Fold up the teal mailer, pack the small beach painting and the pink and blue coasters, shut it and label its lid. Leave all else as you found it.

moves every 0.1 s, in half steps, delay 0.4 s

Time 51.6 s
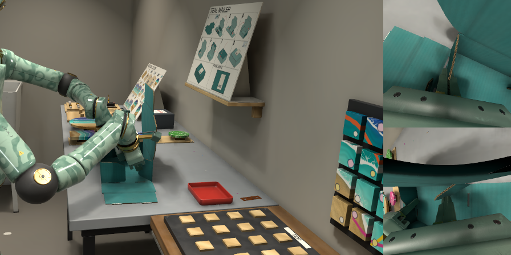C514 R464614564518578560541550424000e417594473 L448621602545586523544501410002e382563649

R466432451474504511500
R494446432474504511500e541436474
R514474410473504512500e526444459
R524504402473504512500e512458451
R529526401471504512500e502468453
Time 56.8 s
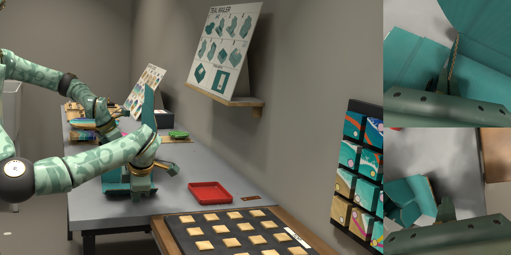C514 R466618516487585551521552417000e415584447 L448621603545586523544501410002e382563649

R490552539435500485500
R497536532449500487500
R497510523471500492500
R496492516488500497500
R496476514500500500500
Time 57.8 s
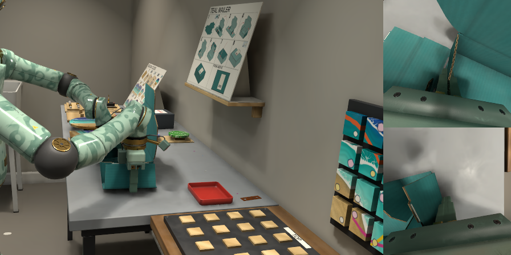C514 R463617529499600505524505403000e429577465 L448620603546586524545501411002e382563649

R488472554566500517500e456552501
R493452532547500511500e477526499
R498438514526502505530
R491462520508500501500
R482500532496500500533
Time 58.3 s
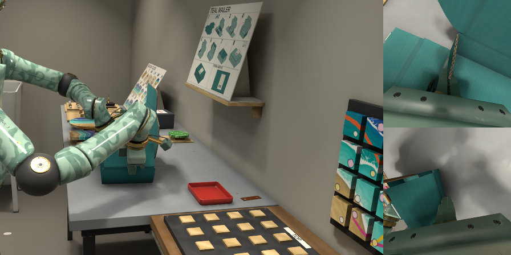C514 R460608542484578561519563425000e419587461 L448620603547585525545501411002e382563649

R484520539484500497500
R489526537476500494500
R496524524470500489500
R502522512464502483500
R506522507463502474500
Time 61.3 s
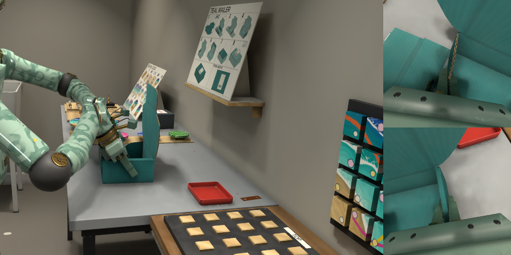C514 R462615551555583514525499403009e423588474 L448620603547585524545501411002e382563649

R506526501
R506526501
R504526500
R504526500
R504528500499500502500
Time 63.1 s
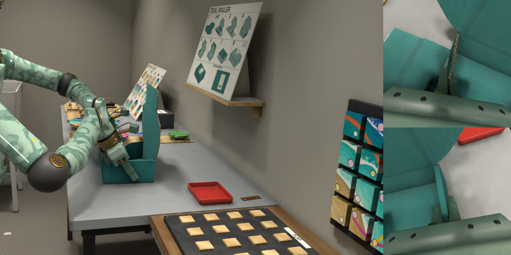C514 R462618551553583514526500403009e423588473 L448620603547585525545501411002e383563649

R509518493486502492500 L481418505492508518500
R506506496494502498500 L482440516494506519500
R500466500499502513500e514486513 L481470550493506521500
R492422503499504528500e532462527 L477494586492508525482
R483404510499502532500e547436528 L472516601491510527500
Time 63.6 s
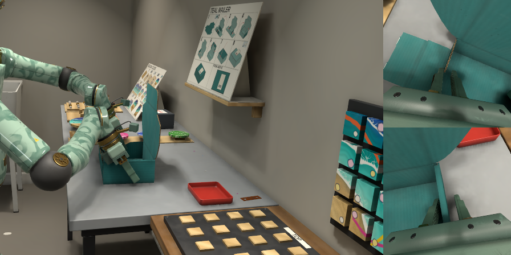C514 R463618549556583504526487404034e423589477 L444607603539590518541501409018e382555653

R478420521499500532500e555412523 L470532600491510527500
R473458549500502535500e549408543 L474540598492508525500
R466494575499504539500e527440570 L475542594492508525500
R467540568497504542500e499496569 L476542592492508525500
R475578544500502541500e478538552 L478546582493508521500
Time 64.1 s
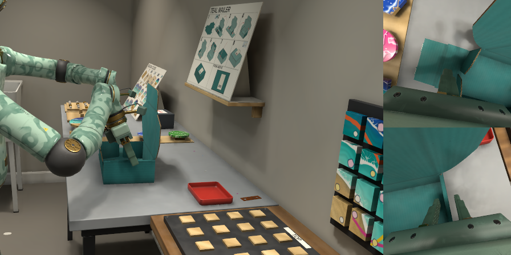C514 R461603551539592502527491404034e429581482 L438606622521597510534502406000e373551662

R485588520502500531500e470552529 L488548549496506514500
R492578509503500519500 L495548517
R494558504 L497532501
R497538501501500503500
R498488499500500500500 L498504499500500500510
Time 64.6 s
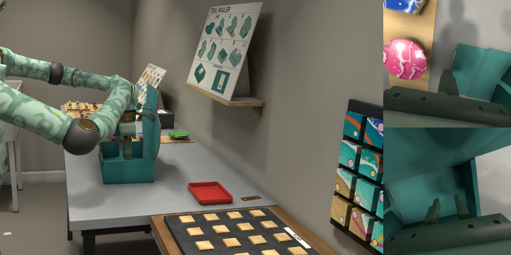C514 R454614565504600499526498403034e432575497 L432619646499600501526501403000e363556667

L500502500500500500505
hold
hold
hold
R500514500 L499504497
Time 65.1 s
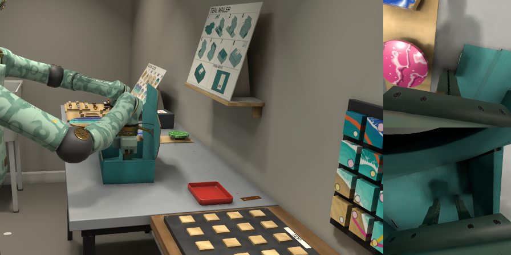C514 R453619565501600499526499403034e430578498 L432622646499600501525501403000e363558667

R500526500 L499506497500498500500
R498520499502500501500 L499506497
L499506497
L499506497500500500500
hold
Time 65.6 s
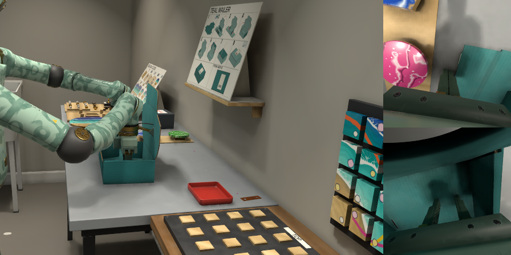C514 R453621565500600499526499403034e430578498 L432623646499600501526501403000e364558667

hold
R500514500 L502506486
L505504474
R500516500 L505504474
L504502484
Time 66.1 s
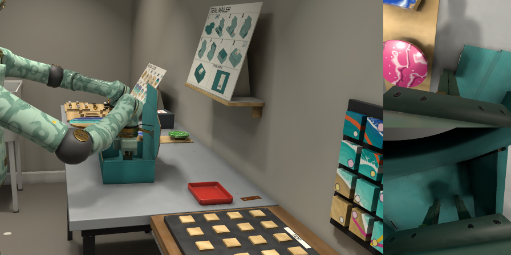C514 R453621565501600500526500403034e430579498 L432623646500600501526501404000e363558667

L504492486
L504478486
L506464481
L507454473494500499500
L512450462492500499500
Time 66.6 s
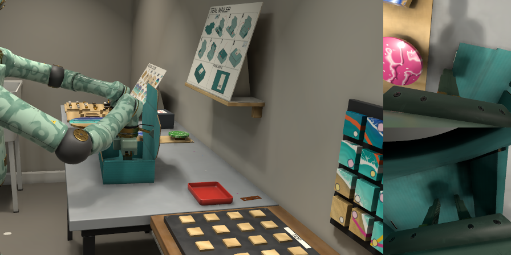C514 R453621565500600500526500403034e430579498 L432622643499600503527503404000e365558666

L516450448490500498500
L520460428488502497500
L519476430484502496500
L504496491473502493500
L485516561463500491500
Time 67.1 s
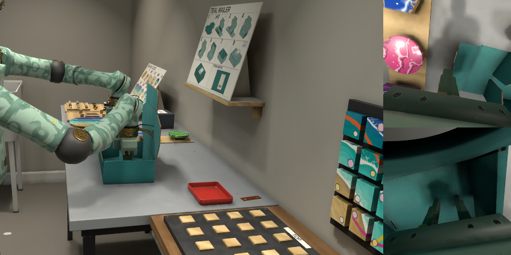C514 R453621565501600500526500403034e430579498 L433611639500600500527501404000e366553666

L479552586455500488500
L483578571458500487500
L492558540473500491500
L498522514
hold
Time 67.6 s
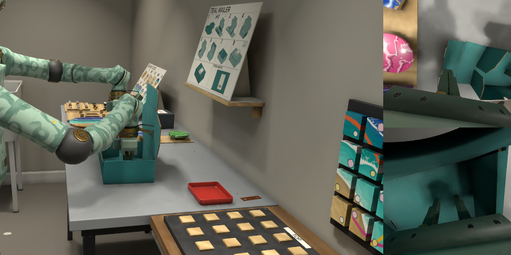C514 R453621565500600500526500403034e430579498 L434608638505597477526477406000e363553668

hold
hold
hold
L504502502
hold
hold
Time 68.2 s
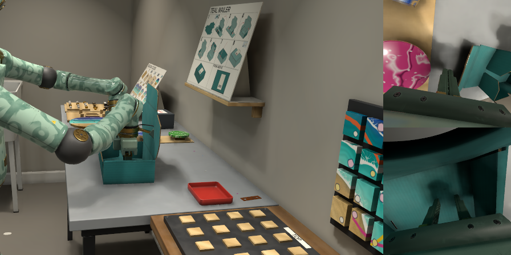C514 R453621565500600500526500403034e430579498 L432618645510592462524461411000e354560670

hold
L508510477484500496500
L514514456469500491500
L515494450476500494500
L514472452494500499500
L513482453521500507500
L512512457544500514500
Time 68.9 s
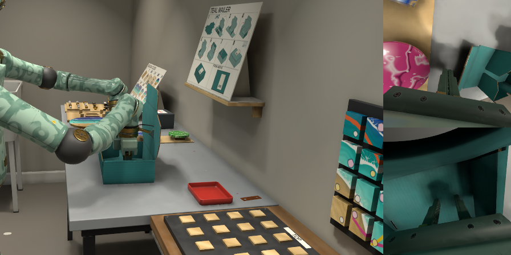C514 R453621565500600500526500403034e430579498 L433619642512589455523454414000e354563669

L513534464560500517500
L510554465564500518500
L514536473551498513500
L509512480530500506500
L506494485514500504500
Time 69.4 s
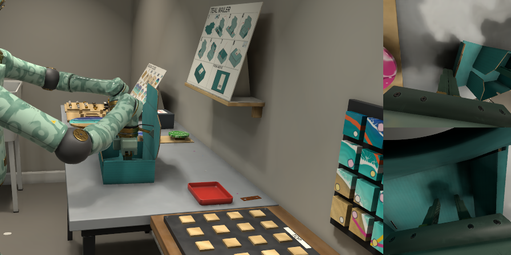C514 R453621565501600500526500403034e430579498 L436616632510593463525462411000e360560668

L504478484500500500500
L508464477476500494500
L509458469453502489500
L511458459437500484500
L514462447428500480500
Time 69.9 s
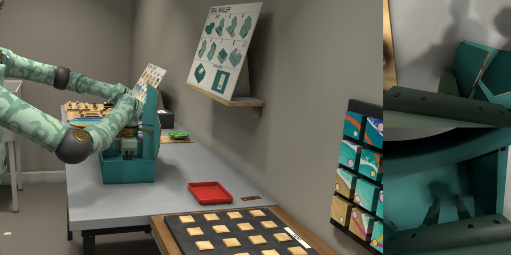C514 R454621565500600500526500403034e430579498 L437622627500600501527501404000e374558660

L516470437426502479500
L516472446434500481500
L511454470453498487500
L506438485474500494530
L509462480493500497500
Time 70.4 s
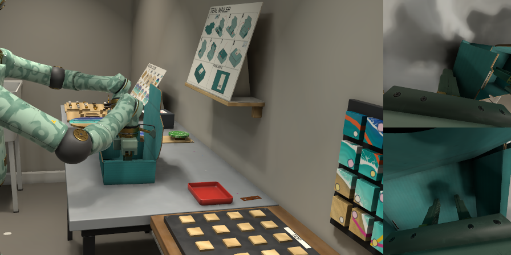C514 R454621565500600500526500403035e430579498 L440610617512588454523453415000e364563665

L511500468504500502528
L512522462516500504500
L512526466524500506500
L509524478533500505500
R498516499 L507522490540498502500
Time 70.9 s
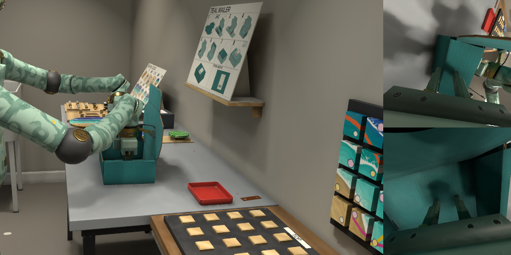C514 R454621565501600500526500403035e430579498 L442601609519571432519430431043e363565665

L506524496545496495500
L508526497546496489500
L512528498547494481500
L513530501549492477500
L516530504550490475500
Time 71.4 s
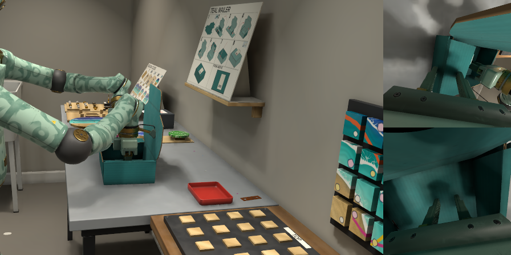C514 R454621565501600500526500403035e430579498 L444606602517588455521452415045e372560661

L515534511548488473492
L513522514537488470500
L509514519522492473479
L505512519510498481500
L505510519505500487490
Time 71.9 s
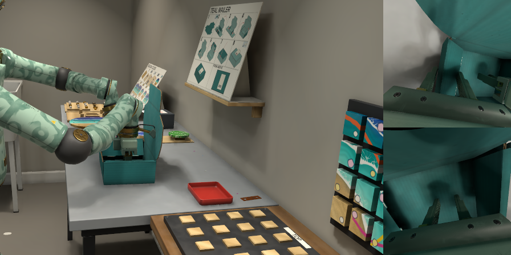C514 R454621565501600500526500403035e429579498 L447613602534594494522486403045e377559657

L504510517504498495481
L504510510503498499500
L506508507
L506506507
L506500507
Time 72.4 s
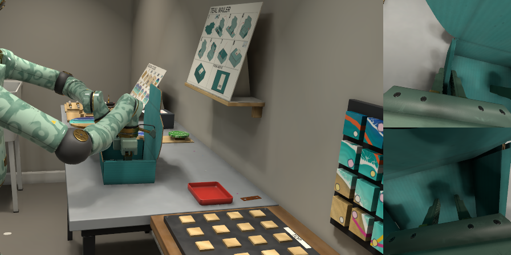C514 R454621565501600500526500403034e430579498 L448616605554583514526500403011e376563656

L506496507
L506494507
hold
hold
R497516497499498502500
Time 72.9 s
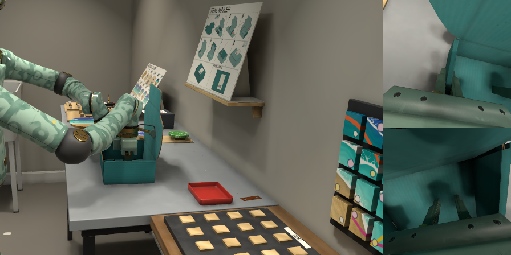C514 R454621566501600500526500403034e430579498 L448616605554583515526500404008e376563656

L505496504500498500507
L507506503
L508514501
L508522501
L508526501
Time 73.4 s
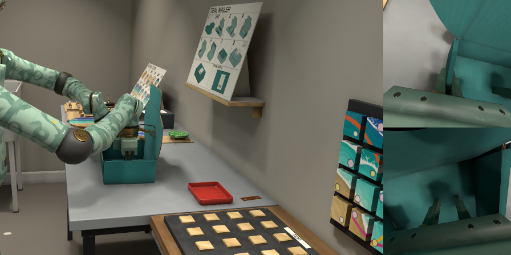C514 R454621566500600500525500403034e430579498 L448616606554583515526501403008e376563656

L506524501499498502507
L504526500
L504526500
L504528500
L504530500
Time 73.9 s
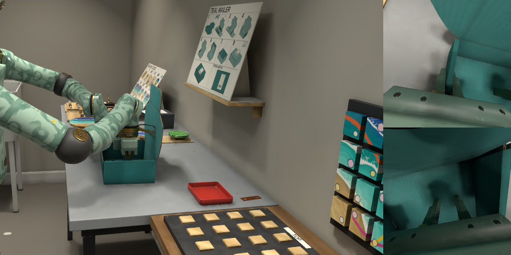C514 R454621566501600500526500403034e429579498 L449617606555582515526500403009e376564655

L504530500
L506530501
L506530501501500498500
hold
hold
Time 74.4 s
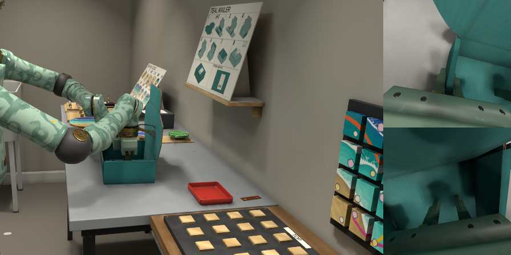C514 R454621566501600500526500403034e429579498 L449619606553583515527500404010e376565655

hold
hold
L506528502505500498524
L506528507513500501500
L504526510519498502500
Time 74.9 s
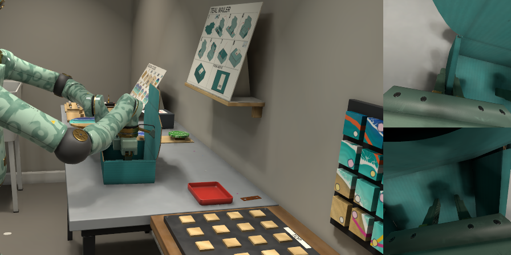C514 R454621566501600500526500403034e429579498 L449619606553584515526500404010e376565655

R497508497499496502500 L504524510522498500500
R499472497502478501500 L505520509515498500500
R501428498504458500500 L505506504
R504400500506448496500e525454491 L499466502501498503500e508474501
R503396497506446496506e524452490 L492422499495498511540
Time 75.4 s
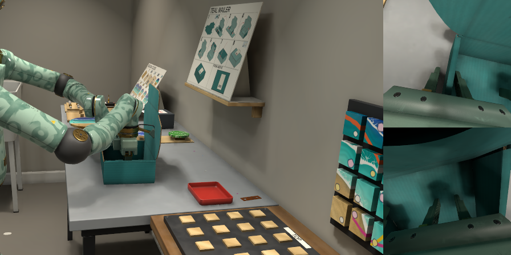C514 R454621566501600500526500403034e429579498 L449619607551584520526507404034e378564653

R501398483508444497500 L480406500494498515540
R501402468506444496500e529436458 L468420508492498514540
R502408453506446496500e527434446 L450450531491498516536
R501412446505446498500e520434437 L429476555490498519500
R501412442505446498500e516432433 L415492568489498521500
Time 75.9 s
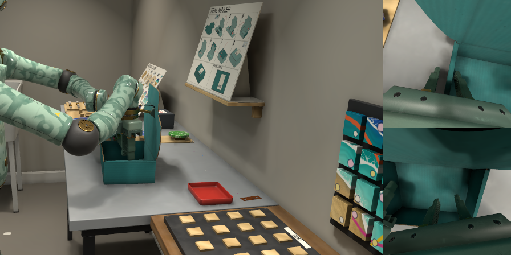C514 R454600565502600506562503422040e436568494 L448609607545587522526512404063e381555654

R503414442506446496500e509434437 L409496572489498521500
R514432452505450498500e504446450 L408502574491498522500
R531450463505454498500e500464470 L411504575490496519500
R559470473505454498500e500480489 L417510578489496521500
R585482479506450496500e503488508 L423518585489498521500
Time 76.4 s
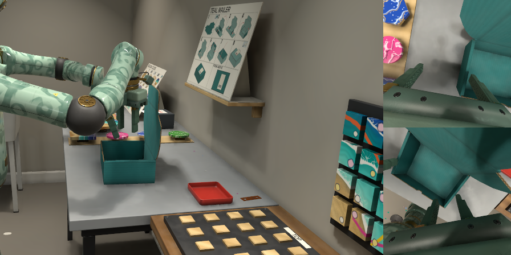C514 R455576552501599513593504462040e441551478 L431599620530594516526507404110e365548668

R598490483506448496500e504490526 L426524586489498521500
R596492484507450494500e506484533 L430524588490498519500
R557496489504468495500e502488520 L434524583490498518500
R519498495 L442520571491498516500
L463510541
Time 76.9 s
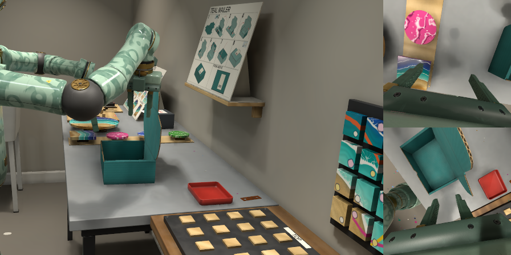C514 R470566543496598519600502508040e441544477 L409602641513599507528503404110e338546678

L487504514498500504500
hold
L501500498
hold
hold
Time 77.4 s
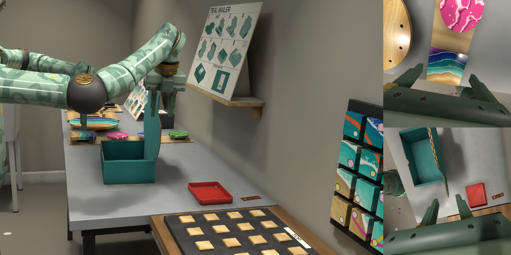C514 R480565542494598520596500527040e442543480 L395607658501600500529500404110e325544679

R496498498 L498498499
L496498498
hold
R498500499
hold
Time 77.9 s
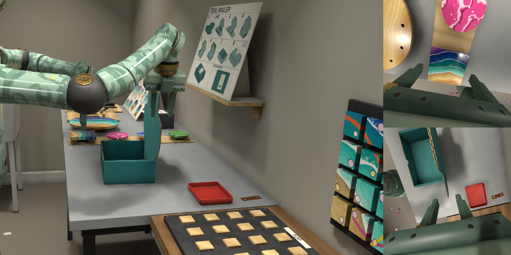C514 R480566542495598520596500527040e442543480 L395607658500600500529500404110e325544679

hold
L501522498500496500500
L501544498500494500500
L501548498
L499540497
L498522499
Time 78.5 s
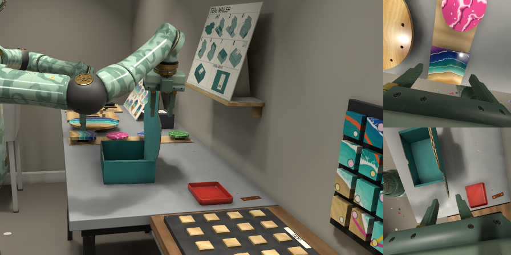C514 R480566541495598520596500526040e442543479 L395607658500600500529500404110e325545679

hold
hold
L500500500500500500482
hold
hold
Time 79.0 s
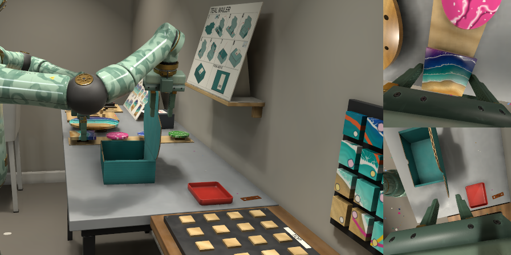C514 R480566541495598520596500526040e442543479 L395617658500600500531500405110e326547678

hold
L499494497
L502466494500500500504
L510436487500502500500
L529436462
L549452436
